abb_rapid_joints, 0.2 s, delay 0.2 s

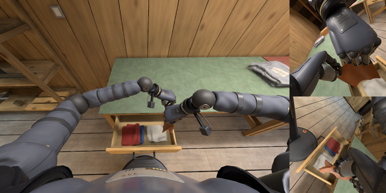R joints 77 61 -93 138 76 -59 -16, 333 -144 964, 11 -20 -97, -2 98 -21, 0, tips 13 38 125, 21 52 126, 4 52 126, -12 47 122, -28 49 110. L joints 62 16 -77 97 77 -51 -16, 431 -142 963, -2 -20 -98, -2 98 -20, 0, tips 16 -39 124, 21 -54 127, 4 -53 126, -13 -48 121, -27 -49 109. Torso joints 748. Base. Head 0 52. Camera 126 0 1453, 62 0 -79, 0 -100 0
T_ROB_R: MoveAbsJ [77.5,60.9,-93.4,137.7,76.5,-59.2,-16.5], vmax, fine, tool0;
T_ROB_R: g_MoveTo 0.0;
T_ROB_R: Set_thumb [13.5,38.2,125.4];
T_ROB_R: Set_index [20.5,52.4,126.2];
T_ROB_R: Set_middle [3.6,51.9,126.0];
T_ROB_R: Set_ring [-12.4,47.3,121.6];
T_ROB_R: Set_little [-27.7,49.2,109.6];
T_ROB_L: MoveAbsJ [61.8,15.5,-76.7,97.0,76.6,-50.7,-15.8], vmax, fine, tool0;
T_ROB_L: g_MoveTo 0.0;
T_ROB_L: Set_thumb [15.5,-39.1,124.4];
T_ROB_L: Set_index [21.3,-54.1,126.6];
T_ROB_L: Set_middle [3.9,-53.2,126.2];
T_ROB_L: Set_ring [-12.9,-47.6,121.4];
T_ROB_L: Set_little [-27.5,-49.1,109.1];
Set_torso [748.3];
Set_base [0.0,0.0,0.0];
Set_head [0.0,52.0];

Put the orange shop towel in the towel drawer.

T_ROB_R: MoveAbsJ [75.9,73.5,-95.0,138.6,78.0,-59.9,-28.9], vmax, fine, tool0;
T_ROB_R: Set_thumb [19.2,76.2,105.7];
T_ROB_R: Set_index [19.2,31.1,116.4];
T_ROB_R: Set_middle [4.8,40.4,120.2];
T_ROB_R: Set_ring [-12.2,46.5,121.3];
T_ROB_R: Set_little [-27.7,49.9,109.6];
T_ROB_L: MoveAbsJ [59.3,5.9,-78.8,88.9,72.4,-44.4,-15.3], vmax, fine, tool0;
T_ROB_L: Set_thumb [19.2,-72.9,107.0];
T_ROB_L: Set_index [19.1,-31.8,116.4];
T_ROB_L: Set_middle [4.9,-42.8,120.3];
T_ROB_L: Set_ring [-12.9,-47.5,121.4];
T_ROB_L: Set_little [-27.1,-49.3,109.0];
